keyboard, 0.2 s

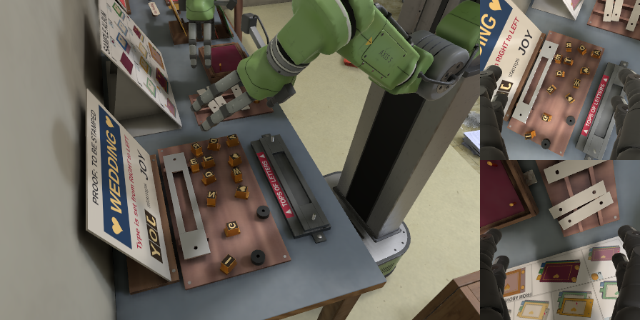R -92 483 877, 0 100 0, -2 0 -100, 126, tips 18 -74 147, 18 74 147, -18 74 147, -18 -74 147. L 0 383 502, -44 82 37, 78 14 61, 126, tips 18 74 147, 18 -74 147, -18 -74 147, -18 74 147. Base. Camera 633, 1 72 69, 100 -1 0

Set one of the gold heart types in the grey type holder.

L> d1 f7 s1 k2 e1 x16 thumb 0 -9 0 index 0 9 0 middle 0 9 0 ring 0 -9 0
